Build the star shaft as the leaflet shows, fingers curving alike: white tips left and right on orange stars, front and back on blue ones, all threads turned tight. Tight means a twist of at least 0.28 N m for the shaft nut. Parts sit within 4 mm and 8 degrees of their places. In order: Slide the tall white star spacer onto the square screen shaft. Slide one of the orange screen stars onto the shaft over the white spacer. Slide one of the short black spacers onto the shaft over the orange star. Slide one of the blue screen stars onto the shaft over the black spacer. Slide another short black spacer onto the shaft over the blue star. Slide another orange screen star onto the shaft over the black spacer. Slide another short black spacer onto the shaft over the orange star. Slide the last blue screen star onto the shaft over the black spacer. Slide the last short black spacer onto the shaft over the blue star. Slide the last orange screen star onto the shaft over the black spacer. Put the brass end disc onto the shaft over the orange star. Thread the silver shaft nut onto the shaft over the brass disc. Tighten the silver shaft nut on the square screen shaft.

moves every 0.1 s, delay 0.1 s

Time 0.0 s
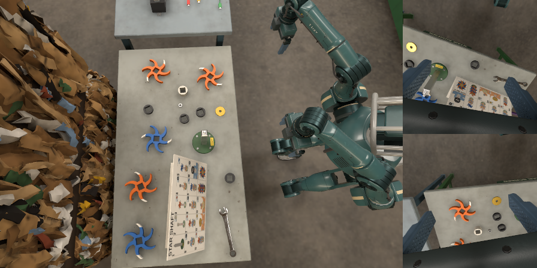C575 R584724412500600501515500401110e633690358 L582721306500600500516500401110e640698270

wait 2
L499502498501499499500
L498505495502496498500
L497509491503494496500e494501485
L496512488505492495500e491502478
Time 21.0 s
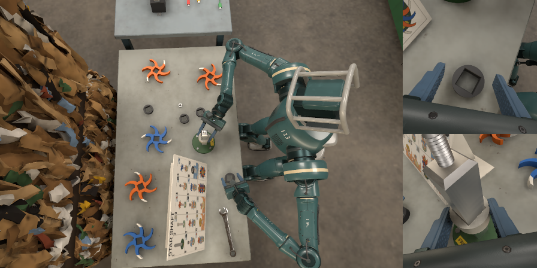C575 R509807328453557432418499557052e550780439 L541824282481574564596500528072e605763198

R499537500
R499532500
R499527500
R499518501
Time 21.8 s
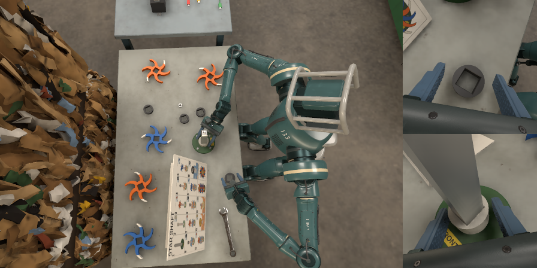C575 R508827328453557433417499556066e554791438 L541824282481574564596500528072e605763198

hold
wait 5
R506493508
R510486518500501500500
R505483530500503500500e515480526
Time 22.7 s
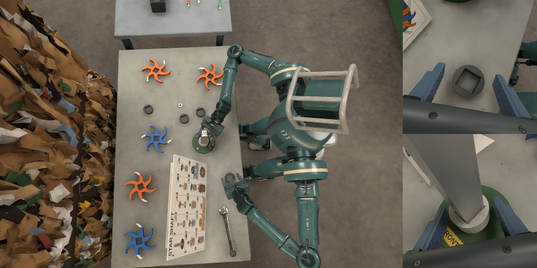C575 R510825331453557433417499556066e556789441 L541824282481574564596500528072e605763198

R497485540501505499500
R487489545503507498500
R479493547503508497469
R473495547503510497500
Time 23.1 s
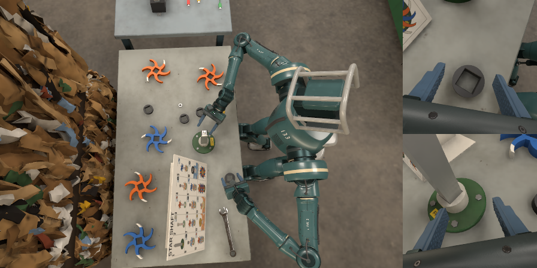C575 R509819345449559437422499562066e563782450 L541824282481574564596500528072e605763198

R472496546504511497500
R472496546504511496500e511483511
R471497546503512496500e509484509
R470497545503512496500
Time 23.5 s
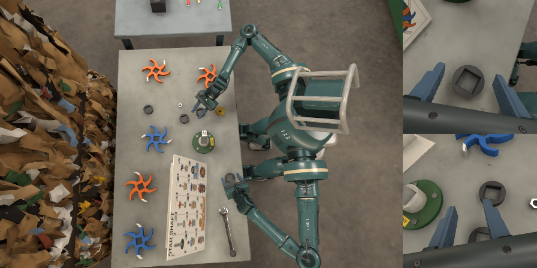C575 R498818366444565449432499573035e570774456 L541824282481574564596500528072e605763198

R470498545504512496500
R470498545504512496500
R470499545503512495500
R470500544502512495500
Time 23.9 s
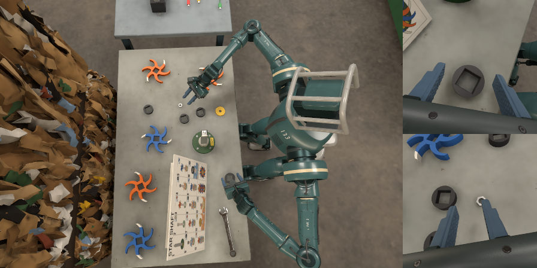C575 R483816389440572464448499586035e572770458 L541824282481574564596500528072e605763198

R470501544502512496500
R471501544503512496500
R471502544502512496500
R471504544502511496500
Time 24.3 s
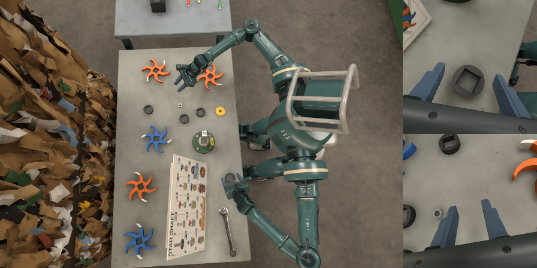C575 R472817406440576476463500593035e570770457 L541824282481574564596500528072e605763198

R472506543502510496500e487496492
R474506540501509496500e487498491
R478506536501508497500e488501491
R484508528501506498500
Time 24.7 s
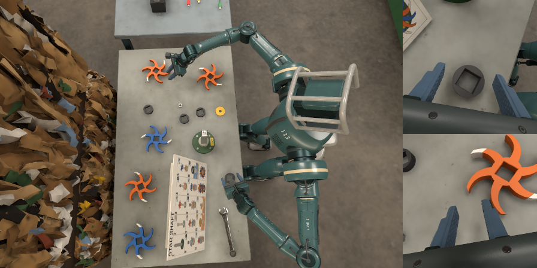C575 R461819425442580486477500597035e564769454 L541824282481574564596500528072e605763198

R488506520501504499500
R494504511
hold
hold
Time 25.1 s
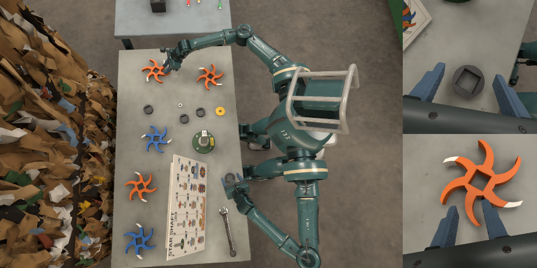C575 R456822434444582491483500599035e561770451 L541824282481574564596500528072e605763198

hold
R498507498
R497514496500499500500
R498520496
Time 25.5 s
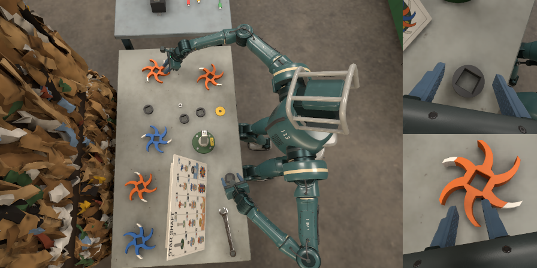C575 R455824434443582491483499599035e560771451 L541824282481574564596500528072e605763198

R500522499
R500517500
R500511500
R500505500
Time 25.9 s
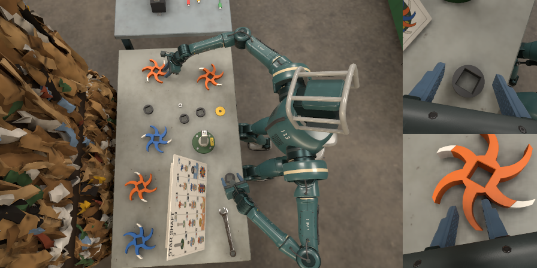C575 R455831433443582490482499598035e559774450 L541824282481574564596500528072e605763198

hold
R500500500
R500500500500500500465
hold
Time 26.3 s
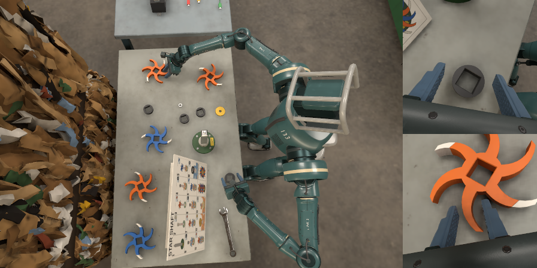C575 R455832433443582490482499598034e559774449 L541824282481574564596500528072e605763198

hold
hold
hold
hold
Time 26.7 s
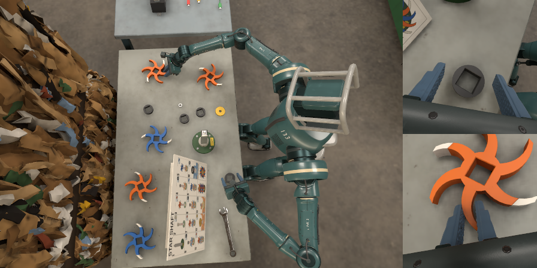C575 R455832433443582490482499598017e559774449 L541824282481574564596500528072e605763198

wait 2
R504489500
R509478500
R519467499500499501500
R528463497500497501500
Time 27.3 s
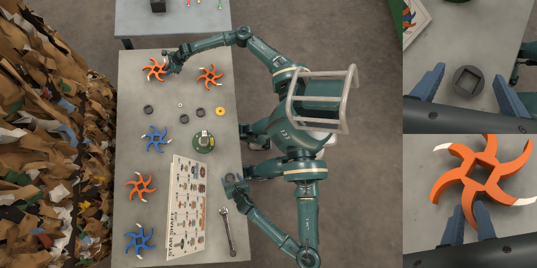C575 R459824433443582490482499598017e564771453 L541824282481574564596500528072e605763198

R532461494500496500500
R532461491500496500500
R532462487500495500500
R532463484500494500500
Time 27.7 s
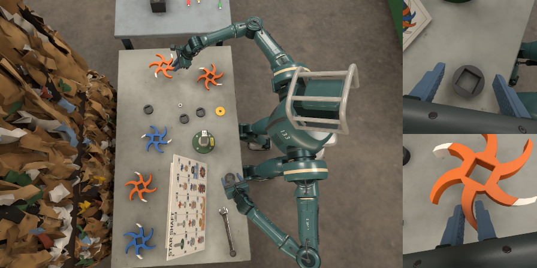C575 R471810429444582488477499597017e572766459 L541824282481574564596500528072e605763198

R531465481500494500500
R530466477500494500500
R530467474500493500500
R529468471500493500500
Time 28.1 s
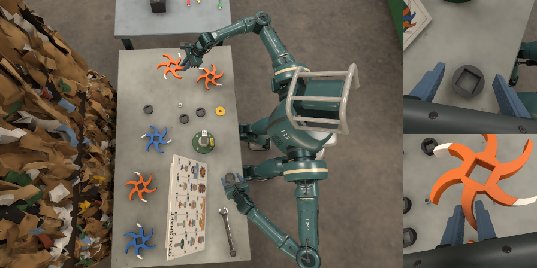C575 R486793419445582482467499594017e582762463 L541824282481574564596500528072e605763198

R529471468499493500500
R528473465500493500500
R526475463500493500500e496492498
R525477461500493500500e490492496
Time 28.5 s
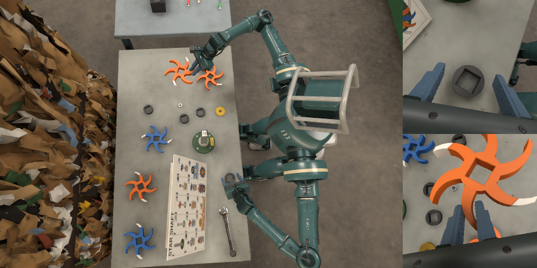C575 R498782404447582477458499591017e582759463 L541824282481574564596500528072e605763198

R525480459499493500500e487492494
R524483457499493500500
R523486455500493500500
R522488455500493500500
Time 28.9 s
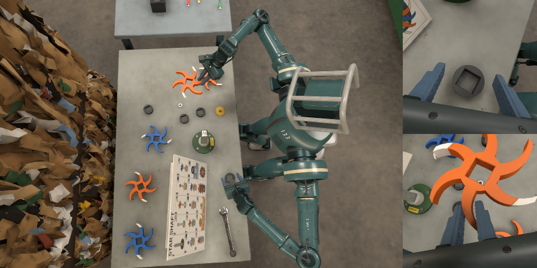C575 R508775386450582472449499586017e574756460 L541824282481574564596500528072e605763198

R521490454500493500500
R520493454500493500500
R519496453499493501500e471490477
R519498452499494501500e471488475
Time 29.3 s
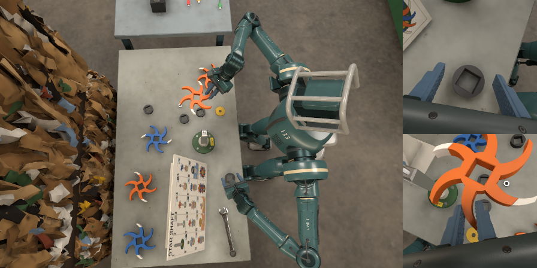C575 R515771368453582467442499581017e564753454 L541824282481574564596500528072e605763198

R518500452500494500500e469488470
R516502453500494500500e469491466
R514504456500495500500e473491466
R513505461499496500500
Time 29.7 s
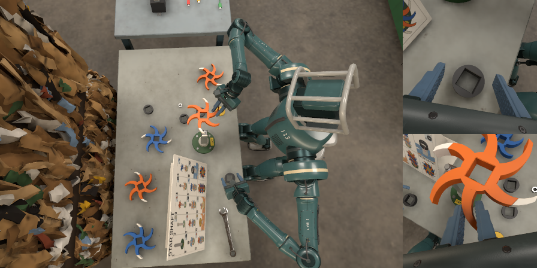C575 R523773345457582463434499575017e547747437 L541824282481574564596500528072e605763198

R510504470499497500500
R507503479
R503502489500499501500
hold
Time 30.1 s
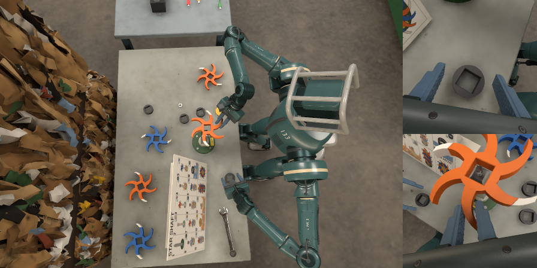C575 R526774335458582462432499573017e542746429 L541824282481574564596500528072e605763198

R500499500
hold
R499499500
R496499498499500500500
R493500497
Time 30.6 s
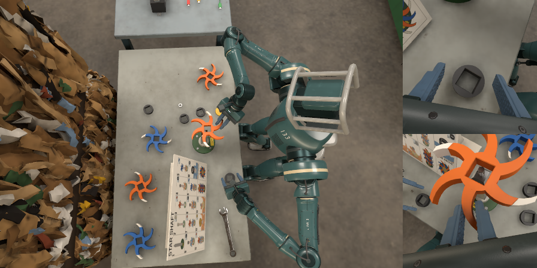C575 R525774335458582461432499573017e542746429 L541824282481574564596500528072e605763198

R493505496
R494509497
R496512498
R498514499499500500500
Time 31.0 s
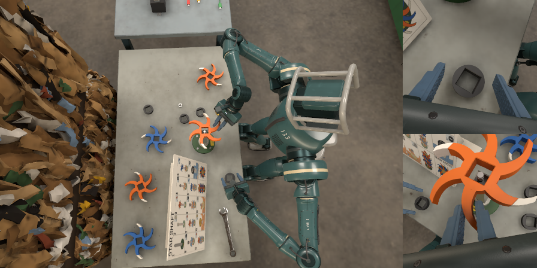C575 R522777333458582461432500573017e541747428 L541824282481574564596500528072e605763198

R500514500
R500513500
R501517500
R501523500
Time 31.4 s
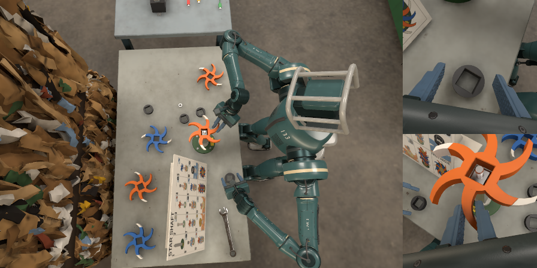C575 R522782333457581460432500573017e541751429 L541824282481574564596500528072e605763198

R500533500
R500536500
R500538500e500518502
R500538500
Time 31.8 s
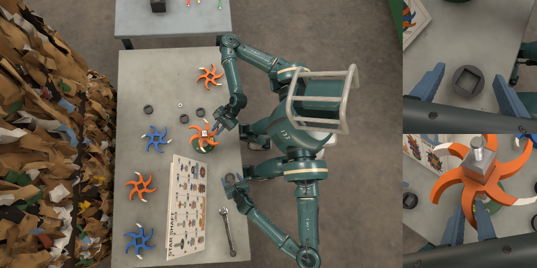C575 R522797333458582460432501573017e540759429 L541824282481574564596500528072e605763198

R500538500
R500538499
R500533500
R500526500500499500500
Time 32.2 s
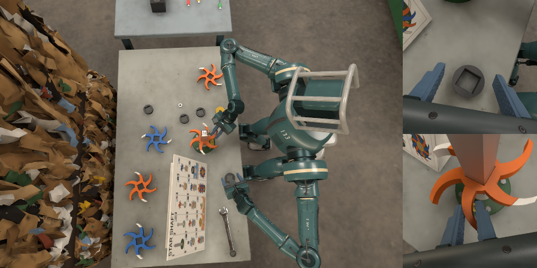C575 R522815333458582460432501573017e541770430 L541824282481574564596500528072e605763198

R500518500
R500512500500500500514
R500506500
hold
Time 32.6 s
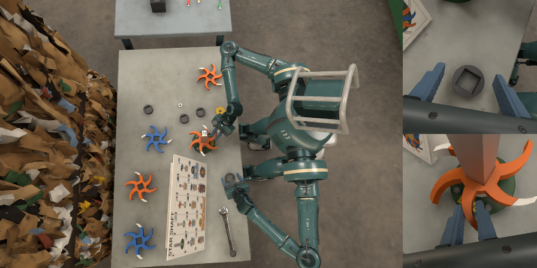C575 R522821333459582460431501573023e542773430 L541824282481574564596500528072e605763198

R500500500
hold
hold
R505490505
R510479510e503484509
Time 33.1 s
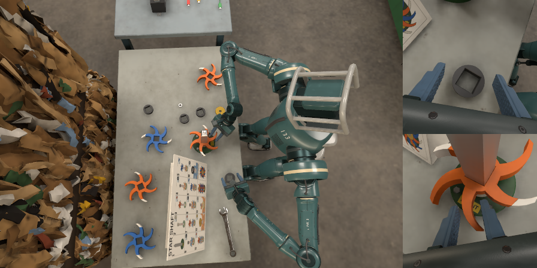C575 R523821333459582460431501573031e542774430 L541824282481574564596500528072e605763198

R511469517
R508463521
R494464525500501500500
R478470526500501501540
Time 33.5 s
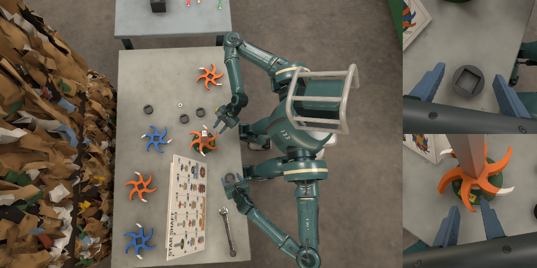C575 R525805342458581460432501573031e547763439 L541824282481574564596500528072e605763198

R465478525499501501540
R458485522499502501536
R454492519498503502500e509497510
R452496518498503503500
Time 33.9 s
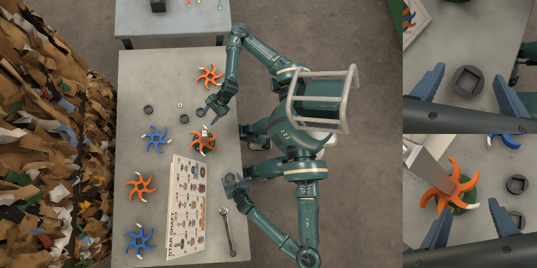C575 R511798351456580460433500575059e553761446 L541824282481574564596500528072e605763198

R451498518498503503500
R451500516498503502500
R451503515498503502500
R452505514498503503500
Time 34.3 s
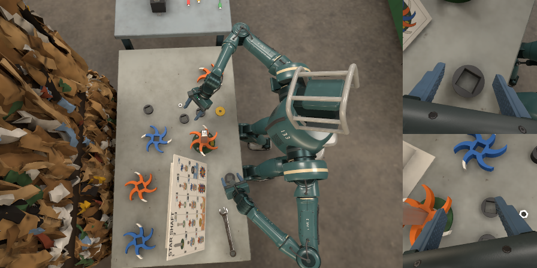C575 R487798360451577460437501578072e553762446 L541824282481574564596500528072e605763198

R452507514498503504500e492504491
R451509514499503504500e490503489
R451510513499504503500
R452512512498504503500
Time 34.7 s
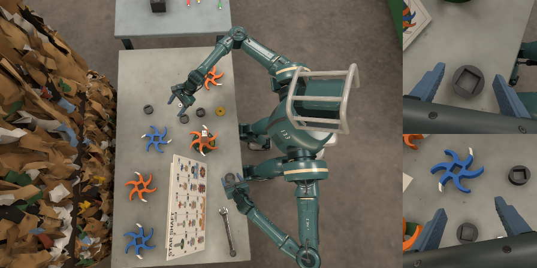C575 R469801366446575461440499580072e551764443 L541824282481574564596500528072e605763198

R453513512498503503500
R454517512498503503500
R455519511498503503500
R457522511499503503500
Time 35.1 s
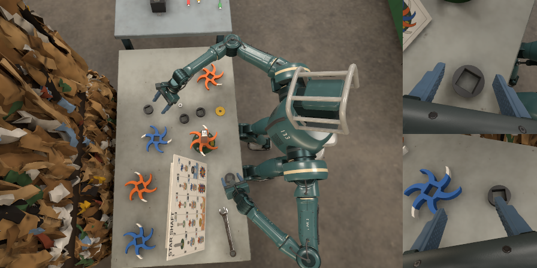C575 R446808373442571461444500583072e543769433 L541824282481574564596500528072e605763198

R462524510499502503500
R469526508499502502500
R479523505499502502500
R488518503
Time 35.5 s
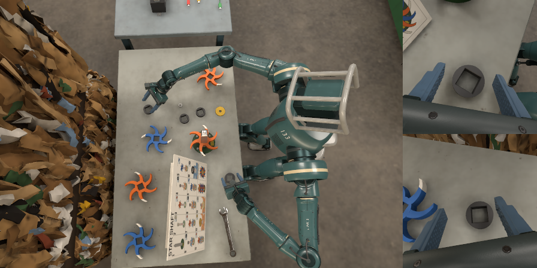C575 R433819377438569462446499584072e538775422 L541824282481574564596500528072e605763198

R494511501
hold
hold
hold
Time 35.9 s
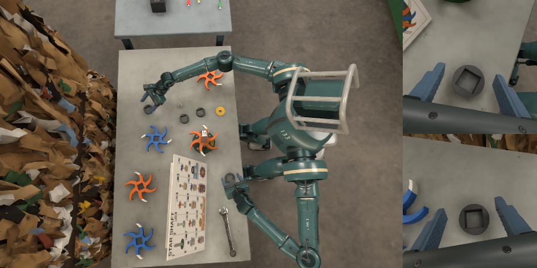C575 R431821377438568462447499585072e537777419 L541824282481574564596500528072e605763198

R500508500
R500516500500501500500
R500520500
R500519500
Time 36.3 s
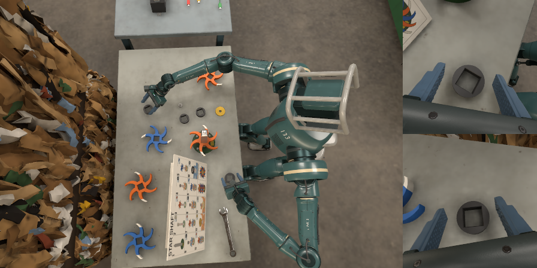C575 R431826377437568462447499585072e537778419 L541824282481574564596500528072e605763198

R500515500
R500509500
hold
R500501500
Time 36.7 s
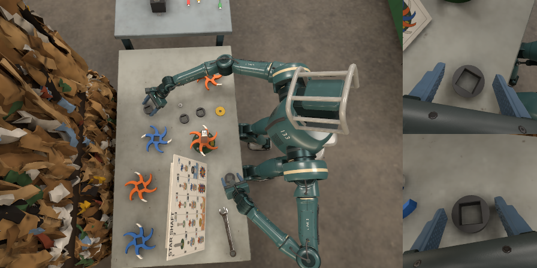C575 R431831377437568462447499585072e537781417 L541824282481574564596500528072e605763198

R500500500500500500460
R500500500500500500460
R500500500500500500460
R500500500500500500460
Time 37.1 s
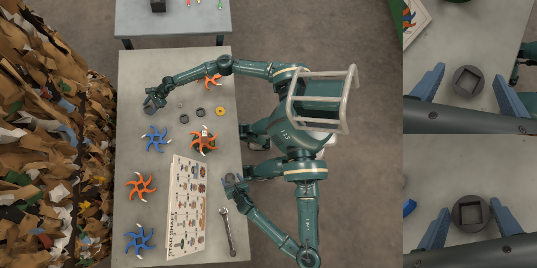C575 R431831377437568462447499585055e537782417 L541824282481574564596500528072e605763198

R500500500500500500490
R500500500500500500490
R500500500500500500490
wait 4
R502488499
R506475497500499500500
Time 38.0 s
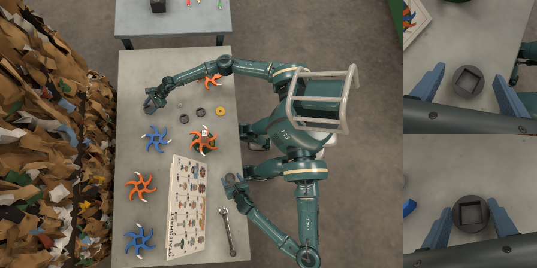C575 R431831377438568462447499585052e537782417 L541824282481574564596500528072e605763198

R513463493500495500500
R520458488500490500500
R525456485500486500500
R529457482500484499500
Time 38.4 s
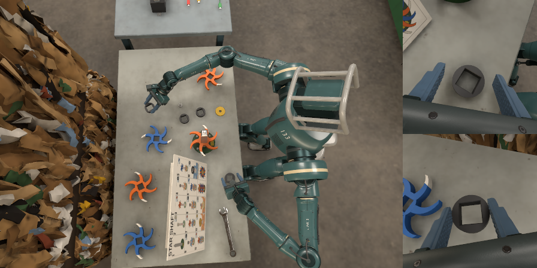C575 R439813373442568455437498578052e540774427 L541824282481574564596500528072e605763198

R533459480500483499500
R535461479500482500500
R536464479499481500500
R537466478499481499500e503488507
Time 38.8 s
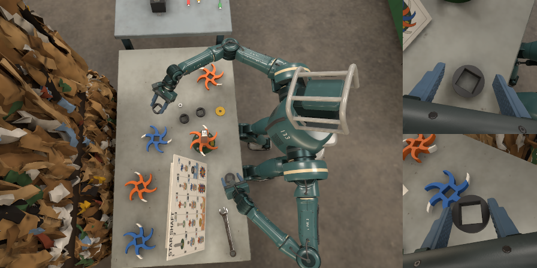C575 R452798365454569444422498562052e542770431 L541824282481574564596500528072e605763198

R538469477500481499500e502486505
R539470477500480500500e500488502
R540473476500480500500e500493500
R542475476500481500500
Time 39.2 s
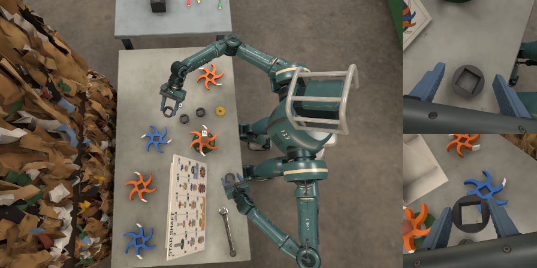C575 R470783353474569432406499535052e543764434 L541824282481574564596500528072e605763198

R544478474499481499500
R545480474499481499500
R546484473500482500500
R546487473500483500500
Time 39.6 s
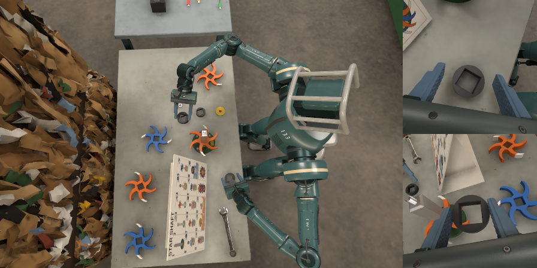C575 R489775342493569428400499509052e542762432 L541824282481574564596500528072e605763198

R544492475500485499500
R539496478500488499500
R530499483499491500500
R521500488499493500500
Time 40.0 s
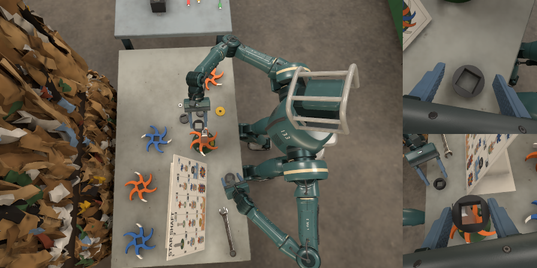C575 R504773333506569428400499491052e541762430 L541824282481574564596500528072e605763198

R511500494
hold
R500500500
hold
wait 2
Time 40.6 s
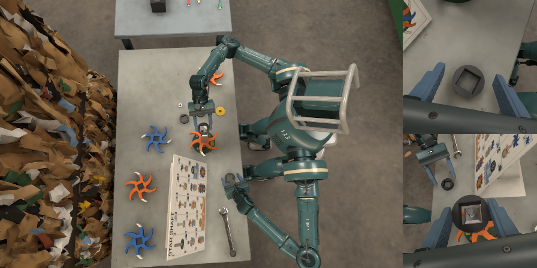C575 R508773330509569428401499487052e540762429 L541824282481574564596500528072e605763198

R501502498
R502504495
R503508495
R502511496
R501513498
